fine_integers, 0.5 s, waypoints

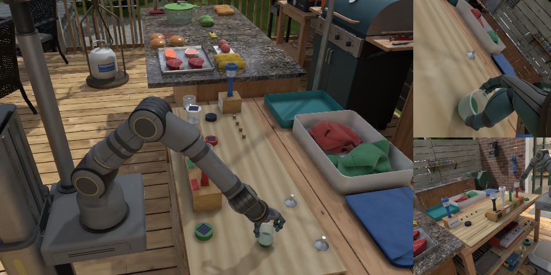R 539 -114 69, 0 0 -100, 97 26 0, 55, tips 13 6 104, 20 74 105, 5 73 105. Base. Camera 225 -769 872, 16 82 -55, 98 -19 0
53890,-11402,6908,19132,24887,-47,5495,1254,623,10434,2015,7431,10549,511,7326,10505,0,0,0

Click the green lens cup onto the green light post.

53890,-11388,6725,19320,24798,14,4720,1249,883,10433,1964,6885,10548,514,7096,10504,-1,-77,0
